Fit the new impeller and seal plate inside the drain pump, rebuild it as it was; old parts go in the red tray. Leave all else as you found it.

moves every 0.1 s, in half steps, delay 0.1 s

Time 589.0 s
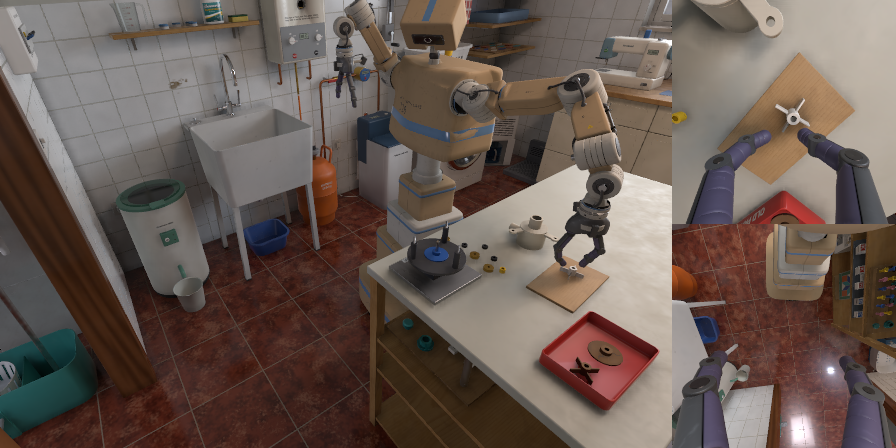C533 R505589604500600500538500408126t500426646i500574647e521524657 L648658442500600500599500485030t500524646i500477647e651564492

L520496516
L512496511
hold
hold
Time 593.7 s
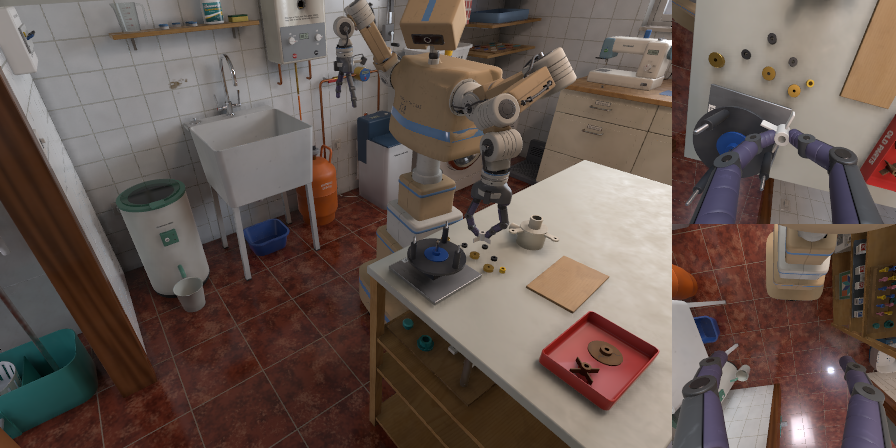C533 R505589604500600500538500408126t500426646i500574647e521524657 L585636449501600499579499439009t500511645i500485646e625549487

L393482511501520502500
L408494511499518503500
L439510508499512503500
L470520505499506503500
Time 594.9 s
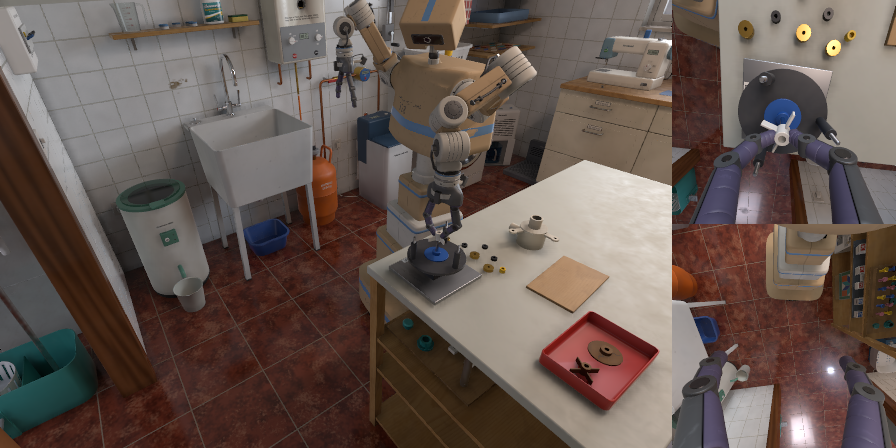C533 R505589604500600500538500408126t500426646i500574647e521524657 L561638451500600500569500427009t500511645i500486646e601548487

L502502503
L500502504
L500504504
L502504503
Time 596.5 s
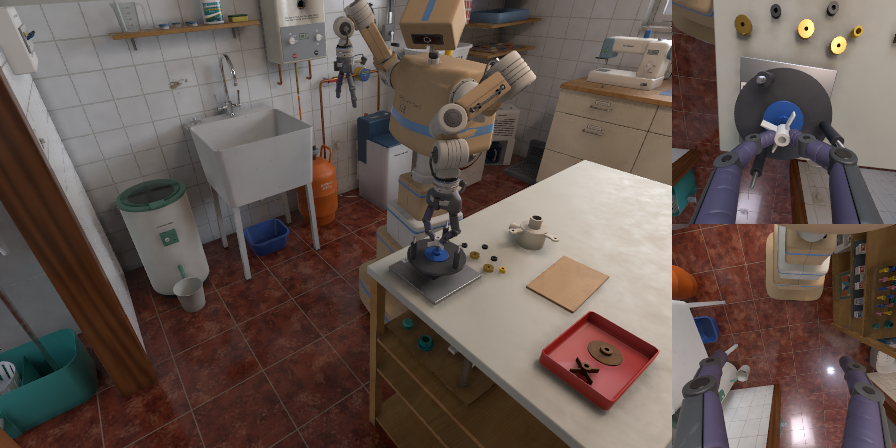C533 R505589604500600500538500408126t500426646i500574647e521524657 L561642451500600500569500427009t500511645i500486646e601550486

L504522502
L501522502
L501524502
L501524502
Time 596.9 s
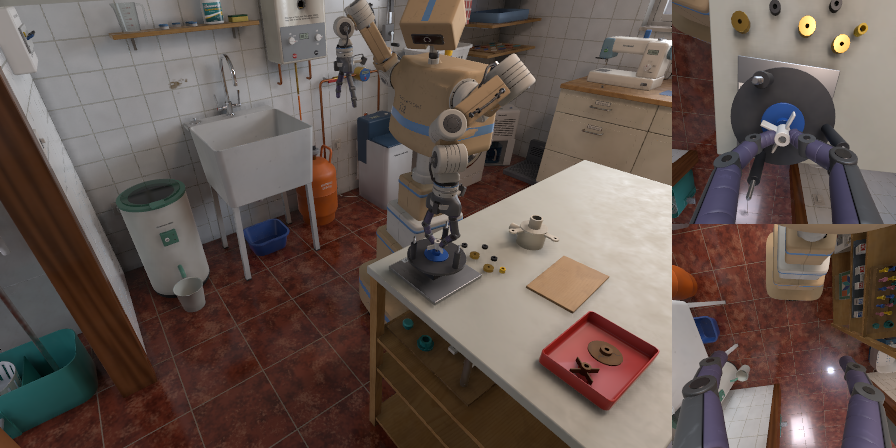C533 R505589604500600500538500408126t500426646i500574647e521524657 L561645451500600500569500427009t500512645i500486646e601552485

L502524503
L502524503
Lt500464475i500551458
hold
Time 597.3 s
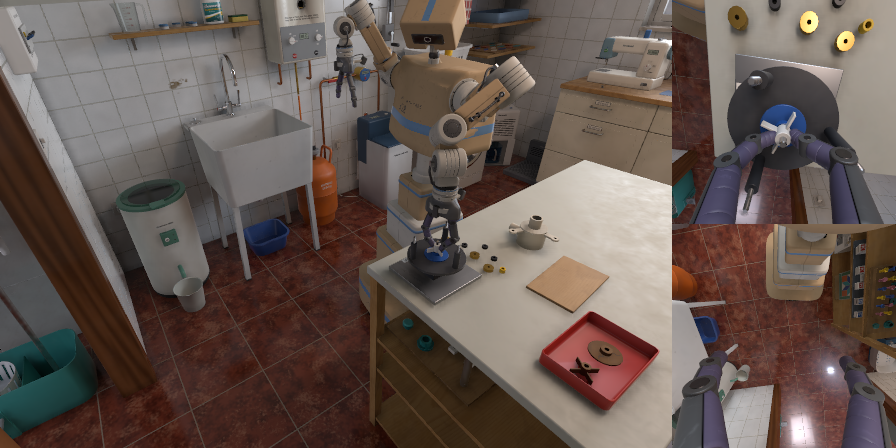C533 R505589605500600500538500408126t500426646i500574647e521524657 L561648451500600499569500427009t500512645i500486645e600553484

hold
Lt500461471i500553453
L503518501t500459469i500555449
L503520501t500459468i500555448
L502522503
hold
L503522501
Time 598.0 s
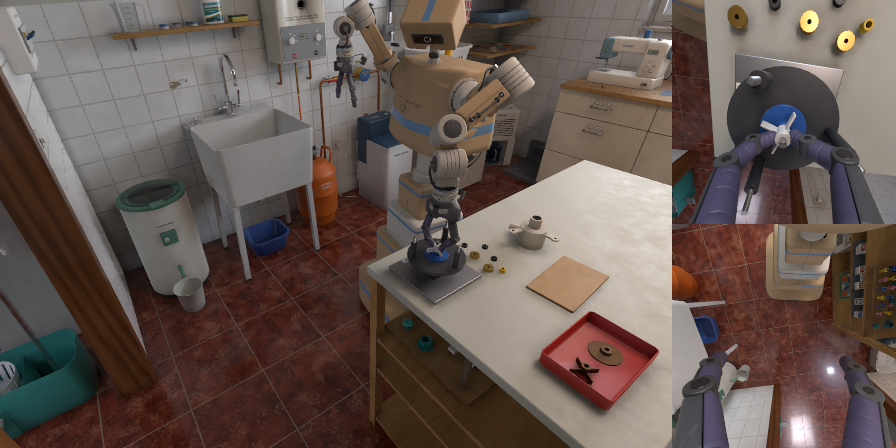C533 R505589605500600500538500408126t500426646i500574647e521524657 L561648451499600499569500428009t500512644i500487645e600554484

hold
hold
Lt500476488i500535480
L503522501502502499500t500499500i500501501
Lt500502500i500499500
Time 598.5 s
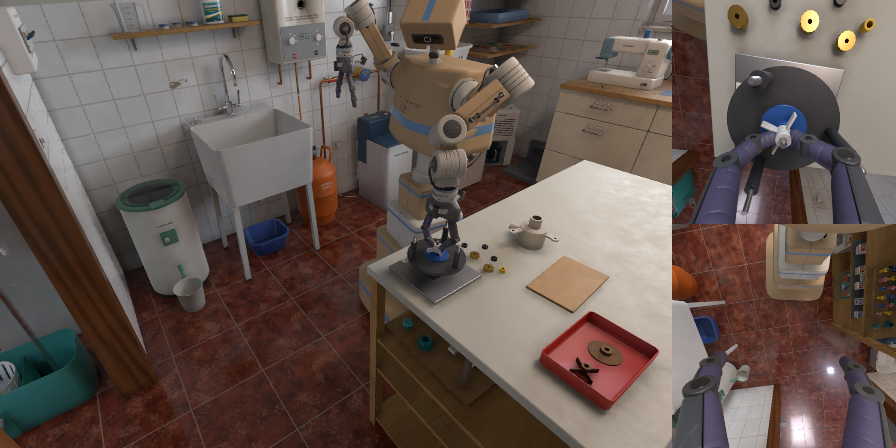C533 R505589605500600500538500408126t500426646i500574647e521524656 L561648451500600499569500428010t500513644i500486645e600554484

L503512501t500504500i500498500
L504486502t500506501i500494501
L504460502t500509502i500492502
L502430503t500509502i500493501
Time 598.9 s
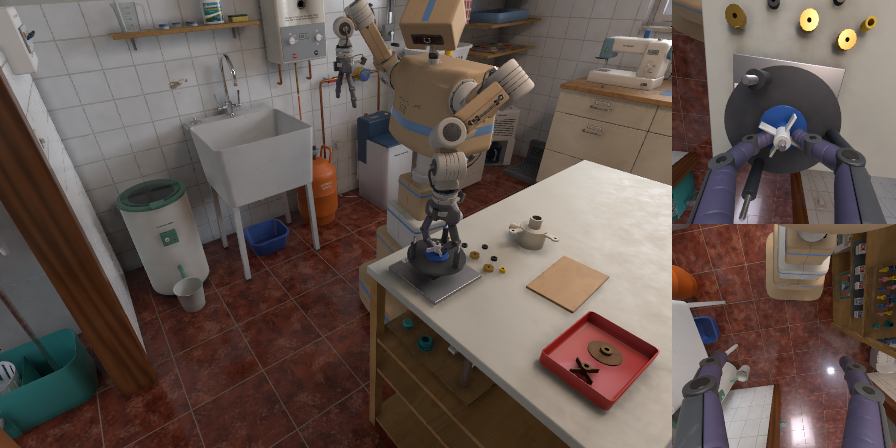C533 R505589604500600500538500408126t500426646i500574647e521524657 L561649451500600500568500427021t500519644i500481646e600554484

L506414506t500503501i500496501
L522434505i500499500
L544468503499504498500
L571504500499506498500i500501500
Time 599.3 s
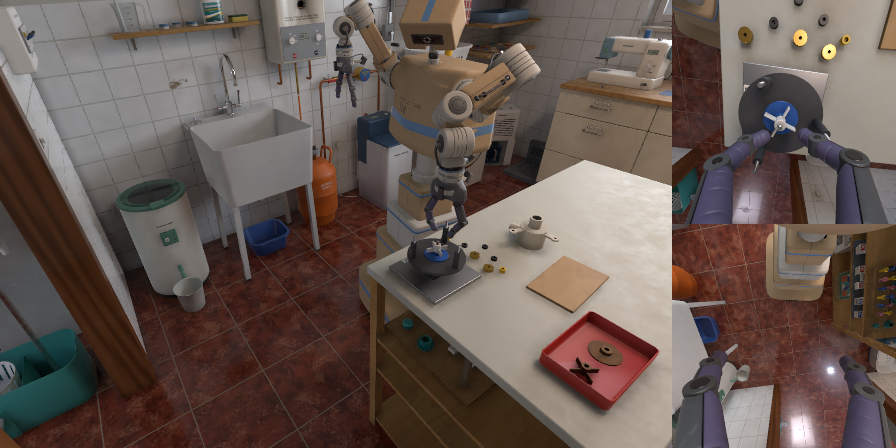C533 R505589605500600500538500408126t500426646i500574647e521524657 L564635451499600500568500427030t500523646i500476647e603547487

L593532498500508500500
L602550500500510500500
L603556501499510498500
L601560502499510498500
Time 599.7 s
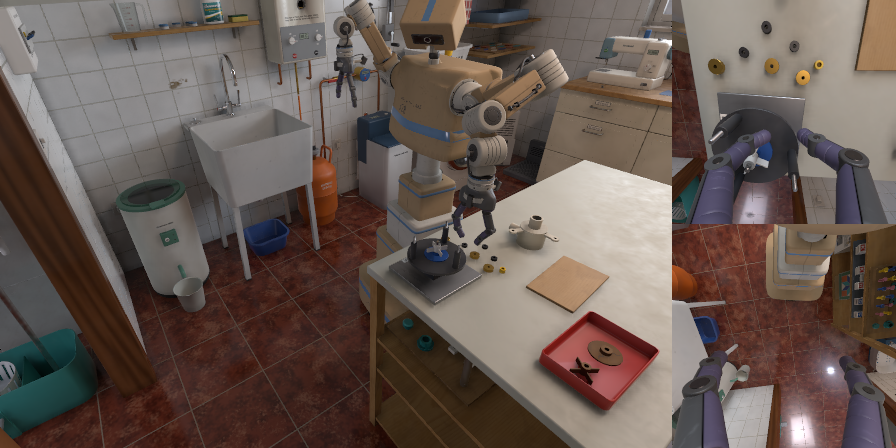C533 R505589604500600500538500408126t500426646i500574647e521524657 L583643450499600500563500422029t500523646i500477647e619550486

L596562503500510500500
L595562501499510498500
L592554499499508498500
L574542501499506498500
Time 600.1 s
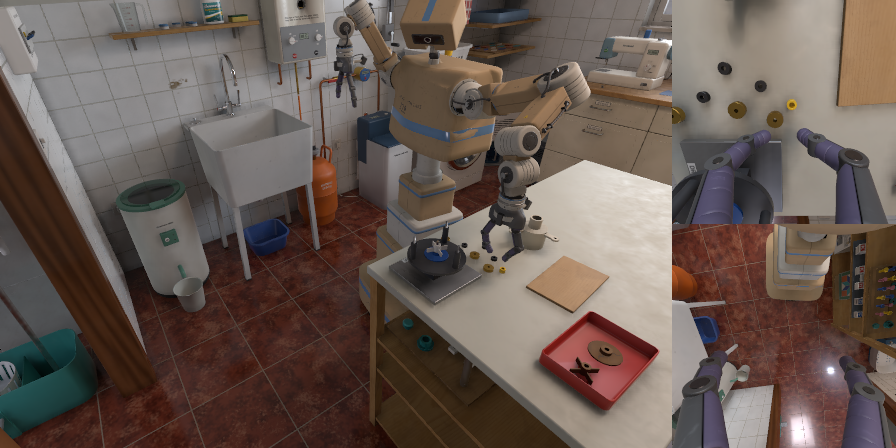C533 R505589604500600500538500408126t500426646i500574647e521524657 L603656450499600500557500418029t500523646i500477647e635558486

L552528503499504498500
L527512505
hold
hold
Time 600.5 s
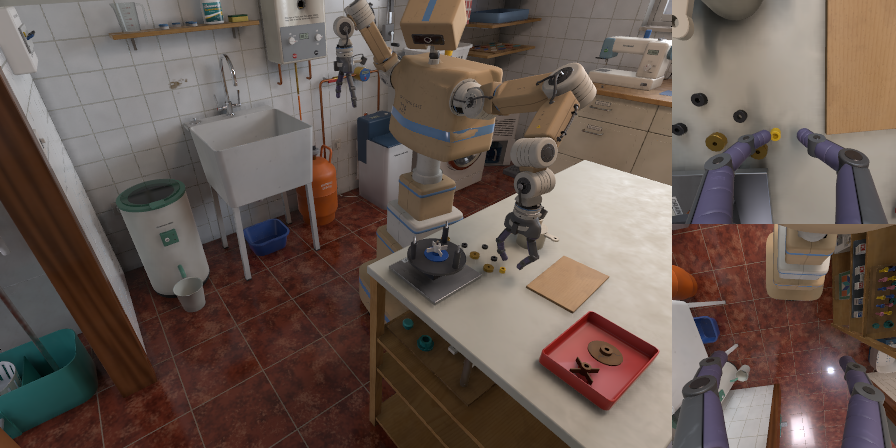C533 R505589604500600500538500408126t500426646i500574647e521524657 L612662450500600500555500417029t500523646i500477647e639559487

hold
L492498503500544500500
L482498505500588500500
L478496507500604500500
L478496507500596500500
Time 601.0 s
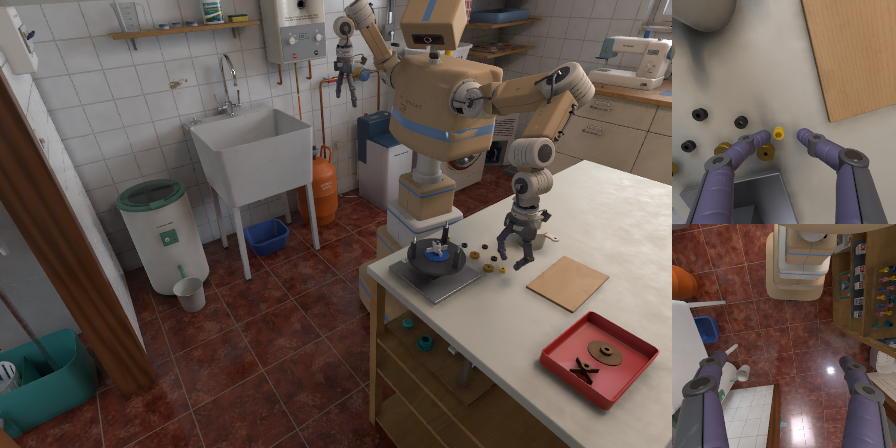C533 R505589604500600500538500408126t500426646i500574647e521524657 L610662450500600500526500403029t500523646i500477647e637558487

L486496504500564500500
hold
hold
hold
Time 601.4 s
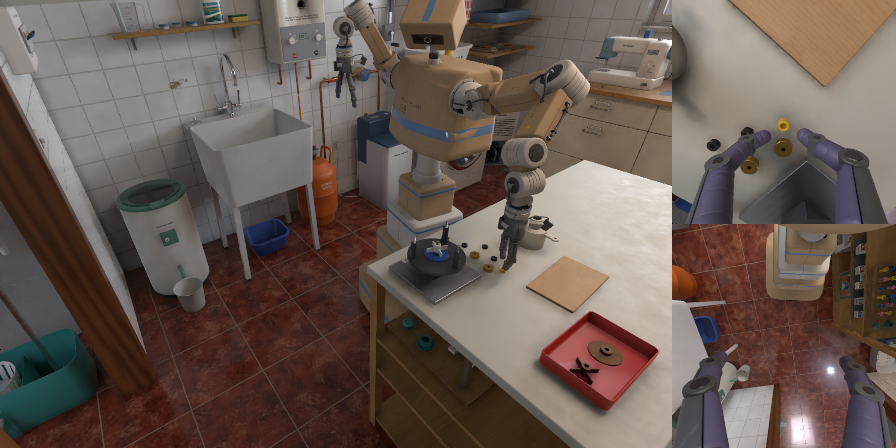C533 R505589604500600500538500408126t500426646i500574647e521524657 L607662450500600500480500402029t500523646i500477647e634557486

L502510503t500497499i500504499
L503522505498500501500t500491497i500514495
L502524503t500496499i500507498
L502520503t500502501i500497501
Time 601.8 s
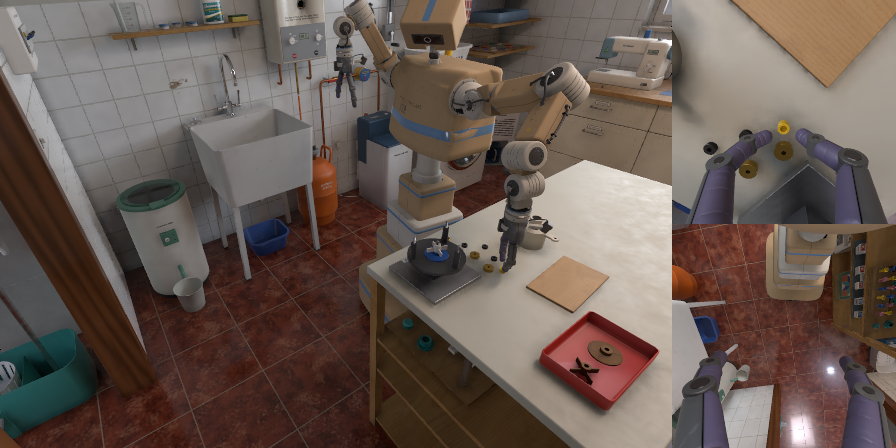C533 R505589604500600500538500408126t500426646i500574647e521524657 L607665450500600500480500402022t500520645i500481645e634558485

L502516503t500505502
L502510503
hold
hold
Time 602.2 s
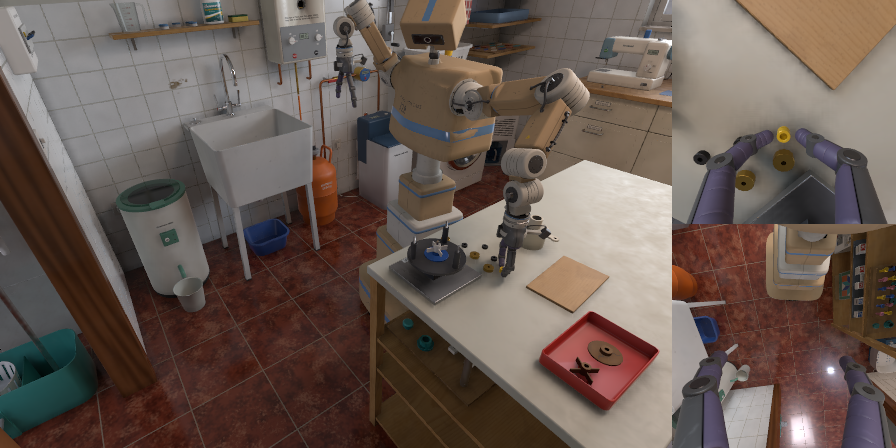C533 R505589604500600500538500408126t500426646i500574647e521524657 L608669450500600500480500402024t500521646i500480646e634561484

hold
L499498503t500495500i500504500
hold
Lt500495500i500504500
Lt500495500i500504500
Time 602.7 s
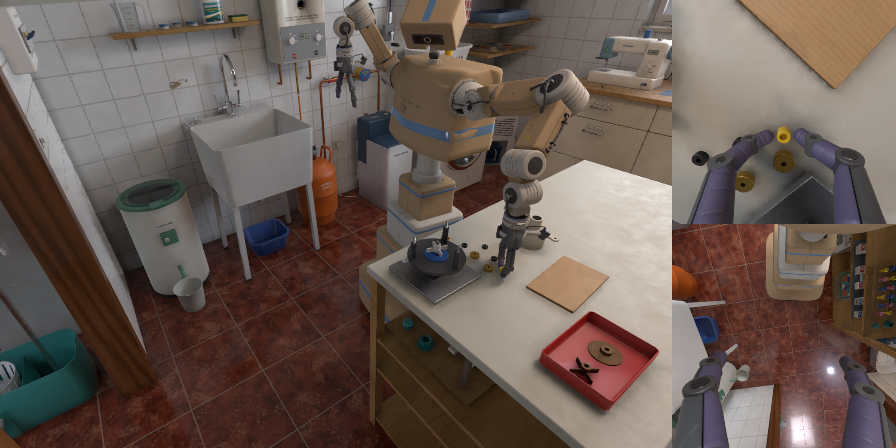C533 R505589604500600500538500408126t500426646i500574647e521524657 L607669450500600500480500402022t500519646i500480646e634562484

Lt500495500i500504500
Lt500495500i500504500
Lt500499500i500500501
L502494503t500494497i500509496
